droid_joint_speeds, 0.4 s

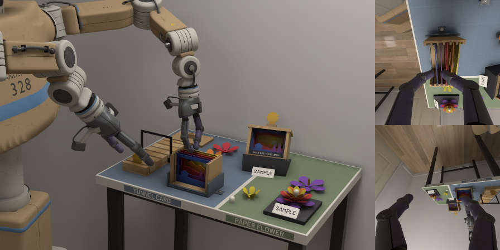R joints 117 45 -112 133 -46 -15 33, 405 -143 266, 45 44 -77, -77 64 -9, 102, tips 0 -60 146, 0 59 147. L joints 100 34 -115 89 -63 5 37, 465 267 133, 13 -8 -99, 32 95 -3, 12, tips 0 14 146, 0 -14 147. Torso joints 608. Base. Camera 784 -1397 807, -19 92 -34, 98 21 3

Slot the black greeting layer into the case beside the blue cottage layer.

[0.00, 0.00, 0.00, 0.00, 0.00, 0.00, 0.00, 0.19, 0.000, 0.000, 0.000, 0.000, 0.000, 0.000, 0.16, 0.68, -0.02, 0.71, -0.15, -0.18, -0.02, 0.87, 0.000, -0.004, 0.000, 0.000, 0.003, 0.002, 0.000, 0.000, 0.000, 0.000]
